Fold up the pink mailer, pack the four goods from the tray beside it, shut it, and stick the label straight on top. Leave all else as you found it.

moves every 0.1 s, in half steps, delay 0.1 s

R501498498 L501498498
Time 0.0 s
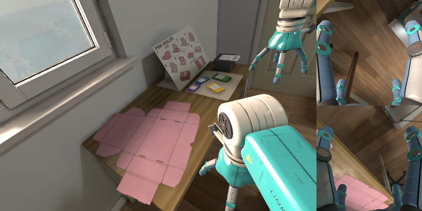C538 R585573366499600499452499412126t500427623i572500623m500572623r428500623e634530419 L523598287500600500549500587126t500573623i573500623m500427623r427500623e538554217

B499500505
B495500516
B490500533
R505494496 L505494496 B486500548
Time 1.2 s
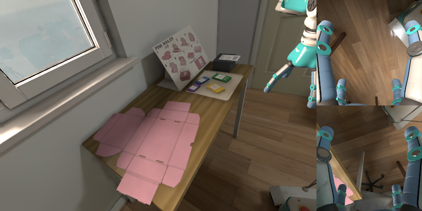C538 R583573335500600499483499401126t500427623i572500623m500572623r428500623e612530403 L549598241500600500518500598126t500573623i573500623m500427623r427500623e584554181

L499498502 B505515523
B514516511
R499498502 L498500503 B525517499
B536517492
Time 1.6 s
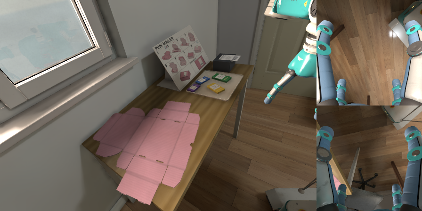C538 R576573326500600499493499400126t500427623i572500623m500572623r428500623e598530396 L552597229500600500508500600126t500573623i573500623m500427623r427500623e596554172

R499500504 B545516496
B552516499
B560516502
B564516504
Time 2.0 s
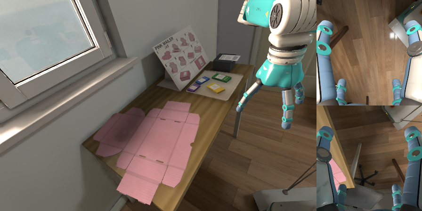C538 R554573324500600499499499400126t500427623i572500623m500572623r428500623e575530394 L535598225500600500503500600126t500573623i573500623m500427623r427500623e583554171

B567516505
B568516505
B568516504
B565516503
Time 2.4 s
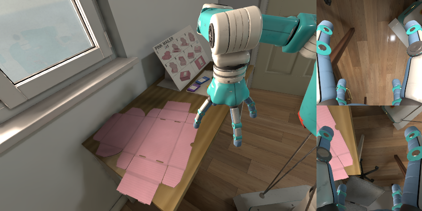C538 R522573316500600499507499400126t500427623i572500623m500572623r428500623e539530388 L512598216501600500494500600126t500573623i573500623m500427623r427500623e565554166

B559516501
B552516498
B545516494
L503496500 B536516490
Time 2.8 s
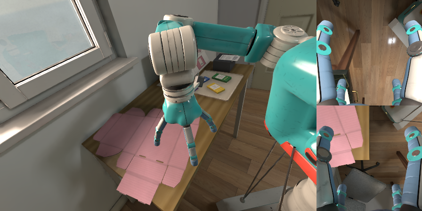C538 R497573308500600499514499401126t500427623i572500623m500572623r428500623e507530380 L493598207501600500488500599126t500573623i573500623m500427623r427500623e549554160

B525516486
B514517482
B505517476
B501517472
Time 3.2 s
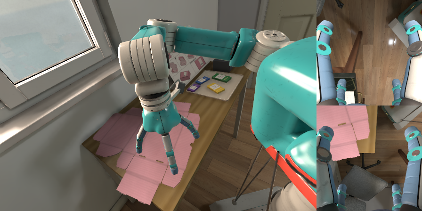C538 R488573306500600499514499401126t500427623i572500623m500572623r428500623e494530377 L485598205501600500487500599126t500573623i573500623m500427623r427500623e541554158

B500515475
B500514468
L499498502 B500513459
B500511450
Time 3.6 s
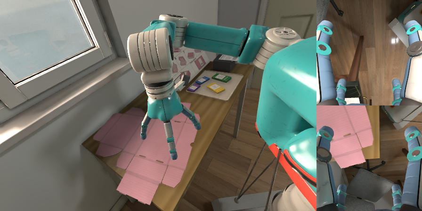C538 R492573317500600499502499400126t500427623i572500623m500572623r428500623e507530387 L476598218500600500499500600126t500573623i573500623m500427623r427500623e524554165

B500509443
L500498500 B500507435
R500498503 B500505430
B500503428
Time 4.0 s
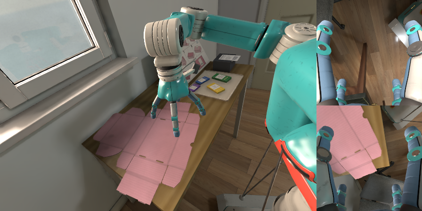C538 R498573331500600499485499401126t500427623i572500623m500572623r428500623e522530397 L466598236500600500516500599126t500573623i573500623m500427623r427500623e507554174

L500498500 B501500427
L500498503 B502497426
B502495425
B502493429
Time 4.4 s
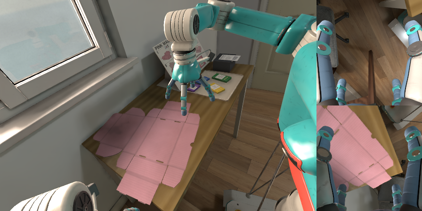C538 R510573349500600499463499407126t500427623i572500623m500572623r428500623e547530407 L457598264500600500538500593126t500573623i573500623m500427623r427500623e484554193

B502490437
B501487445
B500485454
L500498497 B500483463
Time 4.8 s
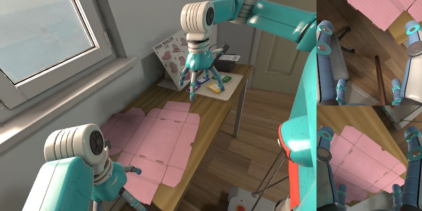C538 R521573362499600499446499416126t500427623i572500623m500572623r428500623e571530412 L453598288500600499555500584126t500573623i573500623m500427623r427500623e465554215

B500481473
L501498498 B499480485
B498479494
L503494495
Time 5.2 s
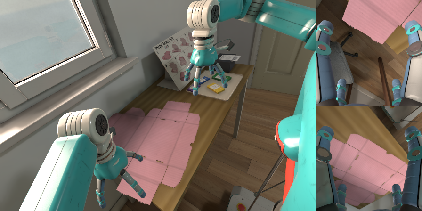C538 R525574366500600499441499419126t500427623i572500623m500572623r428500623e580530413 L452598297500600499560500580126t500573623i573500623m500427623r427500623e458554226

R501496498
hold
hold
hold
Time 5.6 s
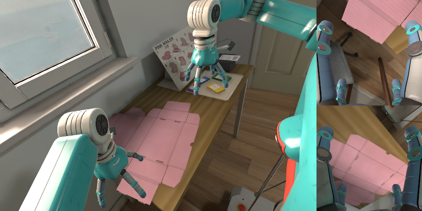C538 R526573366500600499440499420126t500427623i572500623m500572623r428500623e581530413 L453598297500600499561500580126t500573623i573500623m500427623r427500623e458554226

hold
L501498498
hold
hold
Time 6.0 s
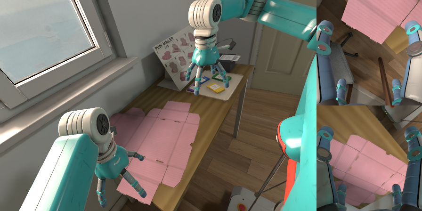C538 R526573366499600499440499420126t500427623i572500623m500572623r428500623e582530413 L453598297500600499561500579126t500573623i573500623m500427623r427500623e458554226

R501498498 L501498498 B500500500
R501510498e492532504 L500510500e499524502
R500526500e485568507 L502526501e497552505
R500542500e481586506 L500542500e495570507
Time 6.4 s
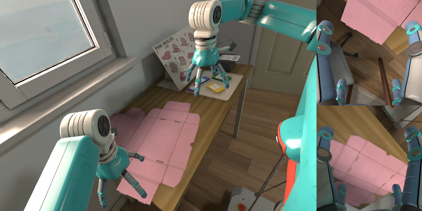C538 R526575366499600499440499420126t500427623i572500623m500572623r428500623e581533413 L453600298500600499561500579126t500573623i573500623m500427623r427500623e458556226

R501546498e483584507 L501546498e497572505
R501542498500500500500e485574504 L501542498500500500500e497564505
R501536498e486564502 L501534498e497558505
R501524498e486556502 L503524500e495552507
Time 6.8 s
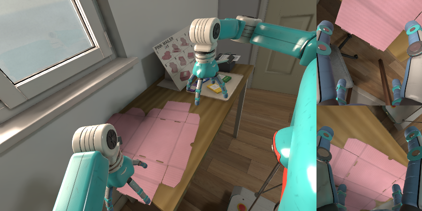C538 R526586366500600499440499420126t500427623i572500623m500572623r428500623e577551414 L453610297501600499561500579126t500573623i573500623m500427623r427500623e457571227

Re488534499 L503506500e497534505
R504496498
L501494498
hold
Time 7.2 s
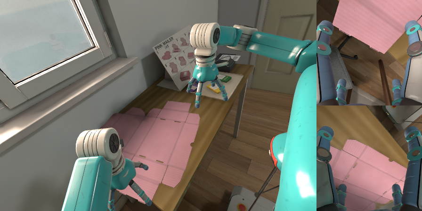C538 R526587366500600499440499420126t500427623i572500623m500572623r428500623e575559414 L453612297500600499561500579126t500573623i573500623m500427623r427500623e457578228

hold
R489504509494510501500t500505500i495500500m500495500r505500500e507496505 L498500506506510502500t500495500i495500500m500505500r505500500e500492493
R474510519487524501500t500512500i488500500m500488500r512500500e516490509 L494498513513522502500t500488500i488500500m500512500r512500500e500484486
R462516529483536500500t500511500i489500500m500489500r511500500e520486509 L489498519520534502500t500488500i488500500m500512500r512500500e502494480
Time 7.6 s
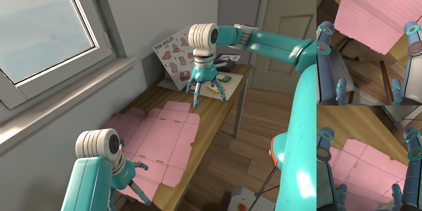C538 R524588368499600496436497423125t500430623i569500624m500569624r431500624e576558415 L453612298500600502565498576126t500570623i570500624m500430624r430500624e457577228

R452520537477546501500t500509499i490500499m500490499r510500499e517500510 L484498526527544504500t500490500i489500500m500511500r511500500
R443524545472554502500t500506499i490500499m500490499r510500499e510524510 L481500530533554506500t500494500i489500500m500511500r511500500
R440528550468558500500t500505500i489500500m500489500r511500500e509532509 L480500535535558506500t500495500i489500500m500511500r511500500
R436530552468560500500t500505500i488500500m500488500r512500500e502540504 L480500535537560504500t500495500i489500500m500511500r511500500e507534490
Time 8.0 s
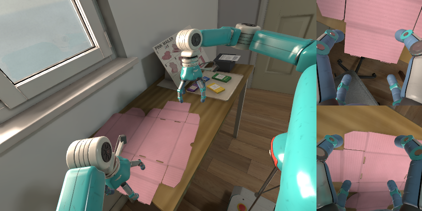C538 R513594376495597478413485454099t500443623i555500623m500555623r445500623e579559417 L449613305502597524588487546098t500557624i555500624m500445624r445500624e457578224

R435526550469560502500t500506500i488500500m500488500r512500500e499544502 L478498534535560506500t500494500i489500500m500511500r511500500
R436530548469562502500t500508500i490500500m500490500r510500500e496546499 L480502535535560506500t500493500i490500500m500510500r510500500
R435530550469562502500t500509500i495500500m500495500r505500500 L479500537537560507500t500492500i495500500m500504500r505500500
R435530550468560500500t500509500i496500500m500496500r504500500 L477500535537562507500t500491500i496500500m500504500r504500500
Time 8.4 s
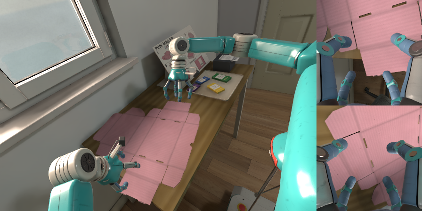C538 R498600387480589460402479503078t500451623i542500623m500542623r458500623e579568417 L444613314515588545599484499079t500549624i543500624m500457624r457500624e458585223

R436528548468560500500t500508500i498500500m500498500r502500500 L477500535535560506500t500492500
R436530548469562502500t500504499i489500498m500489498r511500498 L480502535534556504500t500496499i488500498m500512498r512500498
R438528546469562502500t500502500i499500500m500499500r501500500 L484500530531550505500t500498500i499500500m500501500r501500500
R444524544472556502500t500501500 L488498524524538505500t500499500m500499500
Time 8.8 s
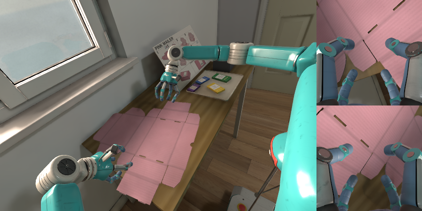C538 R483607398459578453415486551064t500459623i536500622m500536622r464500622e576576415 L440613322535575556589493454064t500541623i536500623m500464623r464500623e459591231

R451522538476548500500 L491498516517528504500t500499500
R459516530480538501500 L497498508
R471510521486528502500 L499496502502504501500
R486504510494516501500
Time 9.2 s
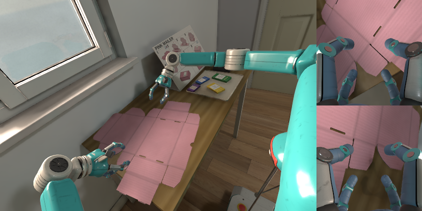C538 R472612406444570456437499578066t500460623i539500623m500539623r461500623e572580412 L438613325543570557580500440066t500540623i539500624m500461623r461500624e459592239

hold
L503498500
hold
hold
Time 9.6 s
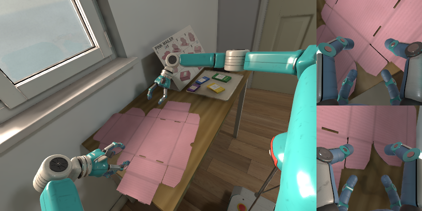C538 R470612407442569457440500580066t500460623i539500623m500539623r461500623e571581411 L438613325543570557580500439066t500540623i539500624m500461623r461500624e459592239

hold
hold
hold
R501494498 L502494497
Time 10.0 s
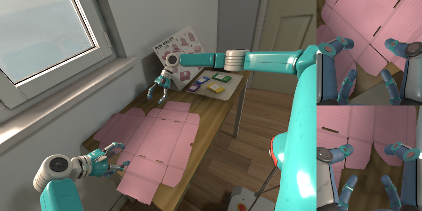C538 R470612407442569457440499580066t500460623i539500623m500539623r461500623e571581411 L438613325543570557580500440066t500540623i539500624m500461623r461500624e459592239

hold
R502494497
hold
hold
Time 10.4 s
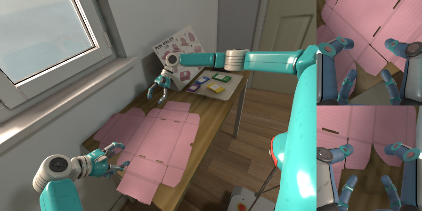C538 R470612406442569457440499580066t500460623i539500623m500539623r461500623e572581411 L438613325543570557580500440066t500540623i539500624m500461623r461500624e459592239

R501504498 L502506501
R501512498499500502500 L504514505
R500516497 L505518506500502500500
R500516497 L505518506
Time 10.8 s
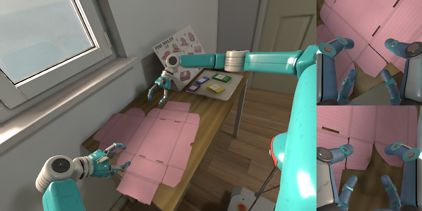C538 R470614406442569457440499580066t500460623i539500623m500539623r461500623e572582411 L439615326543570557580500439066t500540623i539500624m500461623r461500624e459593239

R501516498 L503520502
R501518498e500504500 L503520500
R501520498 L503520500
R503518500 L503518500
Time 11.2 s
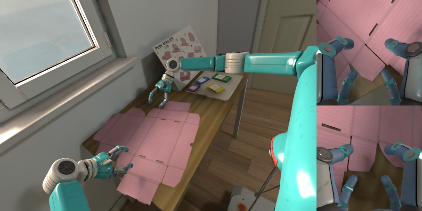C538 R470619406441569457440499580066t500460623i539500623m500539623r461500623e572584411 L439621326544570557579500439066t500540623i539500624m500461623r461500624e460596240

L503510500
R501500498
Rr499500500
R501498498 Lr498500500
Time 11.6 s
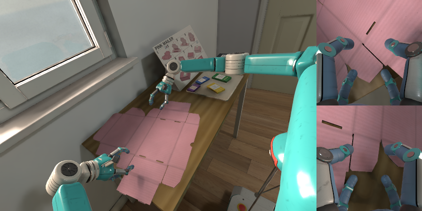C538 R470621406441569457440499580066t500460623i539500623m500539623r461500623e572585411 L439622326544570557579500439066t500540623i539500624m500461623r462500623e460596240

hold
R501500498
R500502500 Lr497500500
Rr498500500
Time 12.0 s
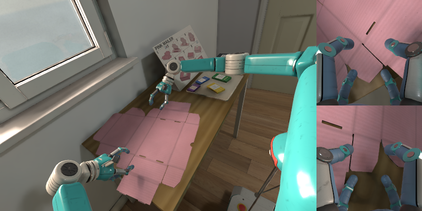C538 R470621406442569457440499580066t500460623i539500623m500539623r462500623e572585411 L439622326544570556579500439066t500540623i539500624m500461623r462500623e460596240

Rr497500501 Lr497500500
Rr496500501
Rr495500501 Lr496500500
R502498497
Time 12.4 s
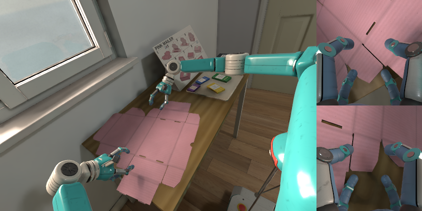C538 R470621406442569457440499580066t500460623i539500623m500539623r463500623e572585410 L439622326544570557579500439066t500540623i539500624m500461623r461500623e460596240

R504498491r494500501 L508498499
R510496483 L516498499r496500501
R518496481500496500500r494500501 L516498499r496500501
R526498484500494500500 L513498499
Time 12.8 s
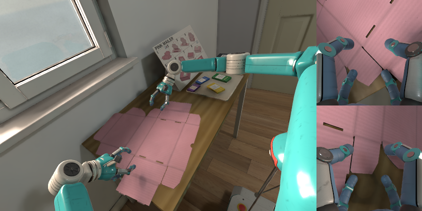C538 R472621404442569457440499580066t500460623i539500623m500539623r461500623e573586412 L441622326544570557579500439066t500540623i539500624m500461623r461500623e460597239

R530498485498492499500 L512500501r496500501
R532498486498492499500 L513500499
R532500486499492502500 L513500499
R532500486499492502500 L513500499
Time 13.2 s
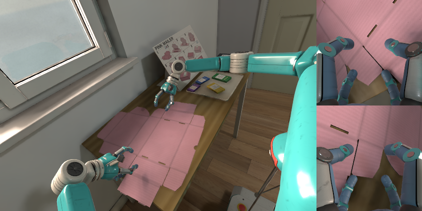C538 R478621401444569454435499576066t500460623i539500623m500539623r460500624e578587415 L444622326544570557579500439066t500540623i539500624m500461623r460500623e461598238

R532500486500492500500 L513500499
R531500488500492500500r495500500 L513500499501500498500
R532500486498492499500 L513500499
R532500486498490499500 L513500499
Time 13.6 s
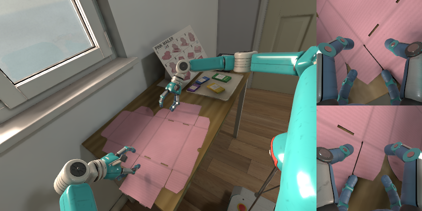C538 R485621398447569450430499572066t500460623i539500623m500539623r460500623e585588418 L446622326544570557579500439066t500540623i539500624m500461623r460500623e461599236

R532500486500490500500 L513502499
R532500486500492500500r495500500 L513502499
R532498486498492499500 L513500499
R531498488498492499500e523498509 L512500501
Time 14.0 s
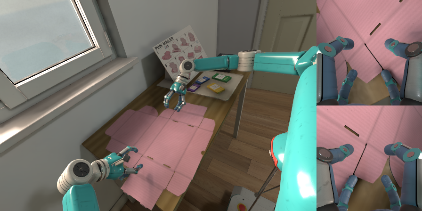C538 R491621395450569447426499568066t500460623i539500623m500539623r461500623e589589419 L448622326544570557579500439066t500540623i539500624m500461623r461500623e461599235

R531500488500492500500e523498509 L512500501
R532500486499492502500e524502507 L514500500
R532498486500492500500 L513500499
R529498486498492499500 L513502499
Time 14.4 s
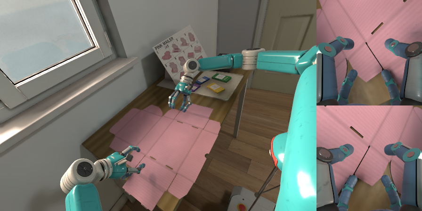C538 R499621392454569444422499563066t500460623i539500623m500539623r460500623e596589422 L451622326544570557579500439066t500540623i539500624m500461623r460500623e462600234

R519500491
R507500497500498500500
hold
L503500500r495500501
